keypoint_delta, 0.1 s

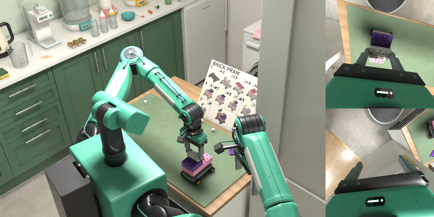R 191 962 932, 0 100 0, -28 0 96, 110. L 40 1173 1299, 1 100 0, -70 1 71, 62. Base. Camera 1314, -5 58 81, 100 8 0

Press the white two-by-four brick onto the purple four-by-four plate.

R500500500 L500504499506499493492499507 B500500500
